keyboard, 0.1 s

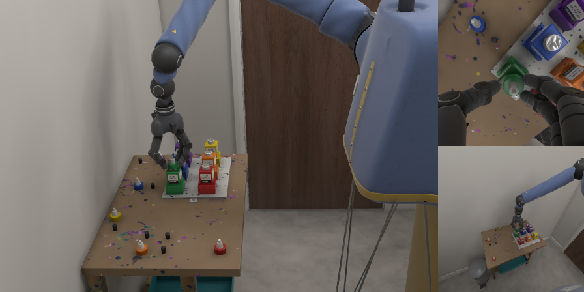R -209 821 1489, 0 100 0, 83 0 56, 33, tips 0 -28 176, 15 28 178, -15 26 177. Base. Camera 946, -3 46 89, 100 6 0

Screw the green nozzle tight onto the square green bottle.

> d1 q10 x1
